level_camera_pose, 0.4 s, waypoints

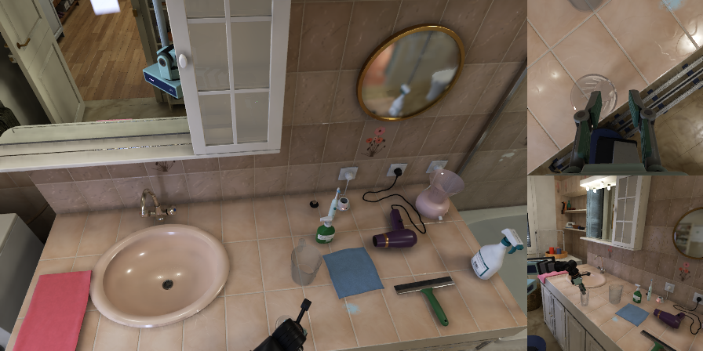R 124 1148 381, 18 91 38, 88 2 -47, 39. Base. Camera 2132, 1 73 69, 100 -2 0
R531787345518591538588502453039 B500500500

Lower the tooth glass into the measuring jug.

R531794346518591538588502453036
